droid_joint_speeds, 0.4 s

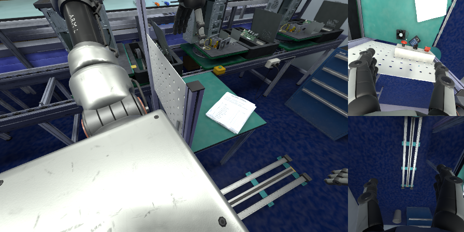R joints 90 37 -80 117 94 -99 -9, 533 -152 259, 0 0 -100, 0 100 0, 126, tips 0 -75 145, 23 74 147, 0 74 147, -23 74 147. L joints 2 118 21 109 124 -101 117, 420 521 467, 0 0 -100, 0 -100 0, 126, tips 0 76 145, 23 -74 147, 0 -74 147, -23 -74 147. Torso joints 640. Base. Head 60 50. Camera 87 67 644, 32 55 -77, 87 -50 0

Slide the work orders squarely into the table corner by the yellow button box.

[0.00, 0.01, 0.00, 0.00, 0.00, 0.00, 0.00, 0.00, 0.000, 0.000, 0.000, 0.000, 0.000, 0.000, 0.000, 0.000, 0.000, 0.000, 0.000, 0.000, 0.00, 0.00, 0.00, 0.00, 0.00, 0.00, 0.00, 0.00, 0.000, 0.000, 0.000, 0.000, 0.000, 0.000, 0.000, 0.000, 0.000, 0.000, 0.000, 0.000, 0.000, 0.075, -0.010, 0.298, 0.00, 0.00]
